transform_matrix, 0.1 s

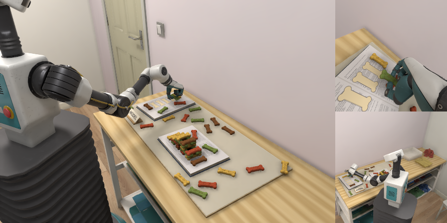R 679 -261 49, 0 0 -100, 88 -47 0, 7, tips 18 31 106, 18 62 108, 7 44 64, -10 43 57, -22 41 52. Base. Camera -488 -839 734, 76 41 -51, 45 -89 -5
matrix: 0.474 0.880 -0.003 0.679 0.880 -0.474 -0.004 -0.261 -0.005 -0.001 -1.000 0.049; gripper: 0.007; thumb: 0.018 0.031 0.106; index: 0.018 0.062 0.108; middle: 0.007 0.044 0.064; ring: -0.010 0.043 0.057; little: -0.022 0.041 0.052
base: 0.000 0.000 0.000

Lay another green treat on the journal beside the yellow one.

matrix: 0.474 0.880 -0.003 0.679 0.880 -0.474 -0.003 -0.260 -0.004 -0.001 -1.000 0.049; gripper: 0.000; thumb: 0.019 0.035 0.105; index: 0.019 0.059 0.106; middle: 0.007 0.044 0.065; little: -0.021 0.041 0.053
base: 0.020 0.028 -0.013
